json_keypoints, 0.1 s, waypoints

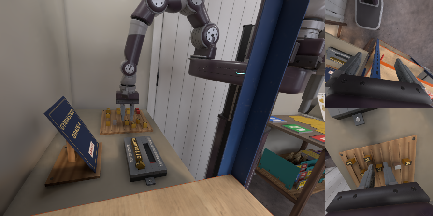R 398 -281 900, -1 0 -100, 94 -33 -1, 28. L 269 208 1111, 0 0 -100, 0 100 0, 94. Base. Camera 672 307 1166, -60 -74 -30, -79 60 11
{"right": {"points": [399.7, -281.7, 1020.5, 375.8, -273.3, 900.8, 421.0, -289.3, 900.2]}, "left": {"points": [268.7, 207.6, 1231.0, 269.1, 264.8, 1111.1, 269.1, 150.8, 1110.9]}, "base": [0.0, 0.0, 0.000]}

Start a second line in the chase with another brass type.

{"right": {"points": [399.1, -280.9, 1008.1, 375.5, -273.3, 888.3, 420.7, -289.2, 887.9]}, "left": {"points": [269.2, 208.2, 1230.9, 269.1, 265.1, 1110.9, 269.1, 151.1, 1111.0]}}
